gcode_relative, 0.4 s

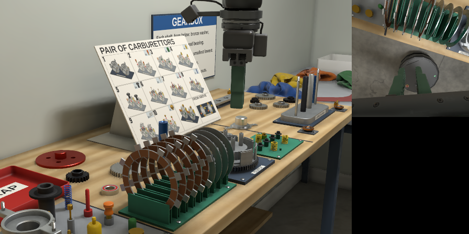R 506 -106 218, 0 0 -100, -31 -95 0, 19. Base. Camera 713 662 394, -13 -96 -26, -99 13 1

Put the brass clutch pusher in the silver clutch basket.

G91 G1 X-6.2 Y-103.1 Z-27.5 A0.3 B0.0 C-4.9 S19.4
